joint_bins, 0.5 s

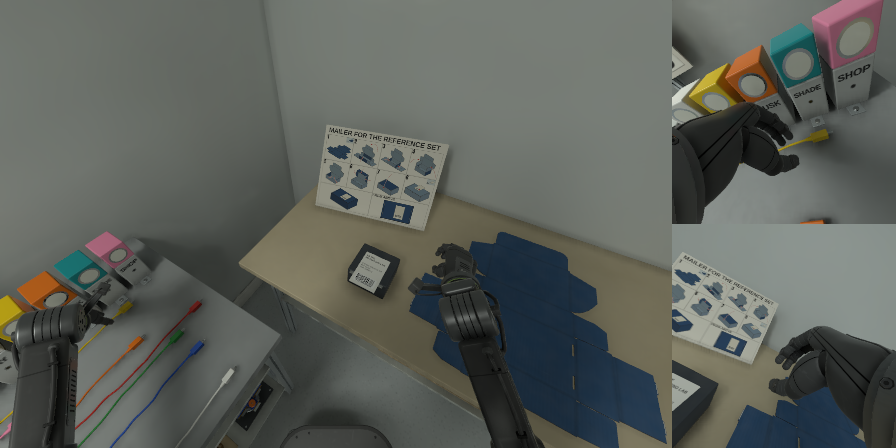R joints -12 14 -9 134 -23 -63 52, 463 -234 1015, 52 2 -85, 76 -47 45, 21, tips 12 23 105, 20 56 105, 5 56 105, -8 34 56, -18 33 50. L joints -14 23 33 105 6 -71 58, 370 551 908, 25 -7 -97, -26 -97 0, 20, tips 12 -23 105, 20 -56 105, 5 -56 106, -8 -34 56, -18 -33 50. Torso joints 844. Base. Head 0 48. Camera 130 1 1512, 67 0 -74, 0 -100 0

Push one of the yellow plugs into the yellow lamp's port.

128 128 128 128 128 128 128 67 128 128 128 128 128 128 128 128 128 128 128 128 128 128 128 155 130 111 91 115 144 131 76 128 129 128 128 127 128 128 127 128 128 128 128 128 128 128 128 128 128 128 128 128
